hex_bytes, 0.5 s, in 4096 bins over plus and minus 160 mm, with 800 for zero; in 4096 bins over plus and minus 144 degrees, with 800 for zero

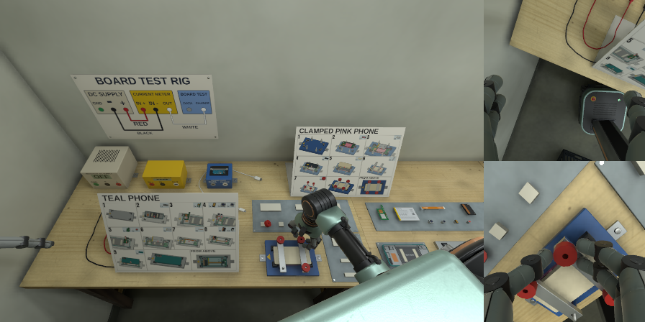R 209 775 312, 0 100 0, 74 0 -67, 25, tips 0 -22 146, 12 21 146, -12 21 147. L -524 524 172, -6 98 16, 94 0 34, 126, tips 0 75 145, 12 -74 147, -12 -74 147. Base. Head -20 49. Camera 833, 0 76 65, 100 0 0

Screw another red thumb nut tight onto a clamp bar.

7E680C8008008044A7CC0800800800800800800800800800800800800800800800000800800800800800800800800800800800800800800
